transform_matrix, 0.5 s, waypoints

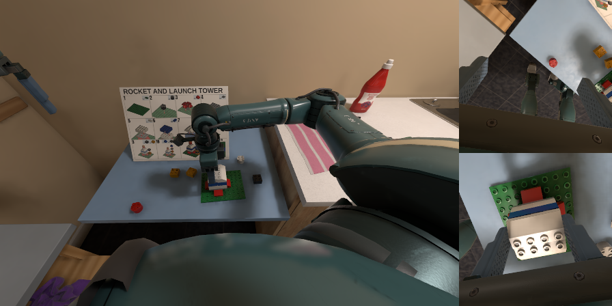R 404 -147 893, 1 0 -100, 91 -41 1, 62. L 558 208 1141, 0 1 -100, 0 -100 -1, 110. Base. Head -30 46. Camera 98 -40 1310, 61 -35 -72, -50 -87 0
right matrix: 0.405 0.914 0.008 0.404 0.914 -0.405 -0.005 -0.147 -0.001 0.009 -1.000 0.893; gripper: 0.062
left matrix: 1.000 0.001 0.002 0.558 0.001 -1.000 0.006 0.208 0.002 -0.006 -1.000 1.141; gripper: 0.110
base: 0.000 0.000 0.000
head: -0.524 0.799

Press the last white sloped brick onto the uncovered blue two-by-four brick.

right matrix: 0.397 0.918 0.002 0.404 0.918 -0.397 -0.004 -0.147 -0.003 0.004 -1.000 0.889; gripper: 0.052
left matrix: 1.000 0.000 0.001 0.559 0.000 -1.000 0.001 0.208 0.001 -0.001 -1.000 1.140
head: -0.528 0.799
